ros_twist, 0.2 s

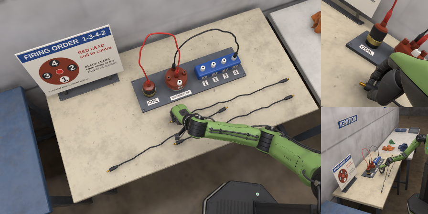R 518 -433 26, 8 2 -100, 50 -86 2, 10, tips 15 35 124, 24 59 126, 5 60 125, -10 42 56. Base. Camera 542 -82 1242, 4 -31 -95, -99 -12 0

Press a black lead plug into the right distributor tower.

twist: {linear: {x: 0.028, y: 0.004, z: 0.106}, angular: {x: -0.39, y: -0.31, z: 0.65}}
gripper: {position: 0.000}
thumb: {thumb_x: 0.001, thumb_y: 0.005, thumb_z: 0.000}
index: {index_x: -0.004, index_y: -0.011, index_z: -0.004}
middle: {middle_x: 0.000, middle_y: 0.000, middle_z: 0.000}
ring: {ring_x: 0.000, ring_y: 0.000, ring_z: 0.000}
cmd_vel: {linear: {x: 0.000, y: 0.000}, angular: {z: 0.00}}
